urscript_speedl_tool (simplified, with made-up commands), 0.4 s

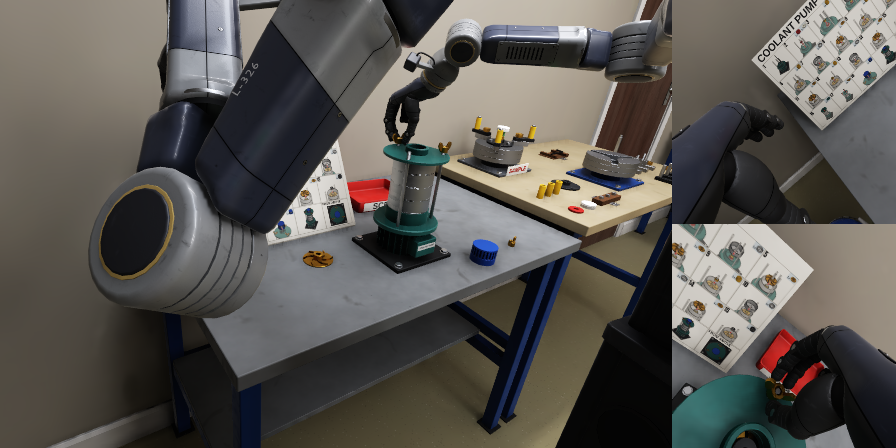R 165 233 957, 0 100 0, -59 0 81, 19, tips 15 30 124, 23 64 125, 6 64 125, -10 40 66, -21 39 59. L -164 156 590, 0 100 0, 41 0 -91, 96, tips 15 12 123, 21 -106 124, 4 -106 125, -13 -107 122, -28 -104 102. Base. Camera 491, 4 43 90, 100 -8 0

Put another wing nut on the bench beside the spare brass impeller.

right: speedl(in_tool([-0.001, 0.001, -0.001, 0.00, 0.00, 0.00]), a=5)
right: rq_move(231)
right: set_thumb([0.000, 0.004, 0.000])
right: set_index([0.000, -0.011, 0.000])
right: set_middle([0.000, -0.013, 0.000])
right: set_ring([0.000, 0.000, 0.000])
right: set_little([0.000, 0.000, 0.000])
left: speedl(in_tool([0.000, 0.000, 0.000, 0.00, 0.00, 0.00]), a=5)
left: rq_move(0)
left: set_thumb([0.000, 0.000, 0.000])
left: set_index([0.000, 0.000, 0.000])
left: set_middle([0.000, 0.000, 0.000])
left: set_ring([0.000, 0.000, 0.000])
left: set_little([0.000, 0.000, 0.000])
set_base([0.000, 0.000, 0.000])
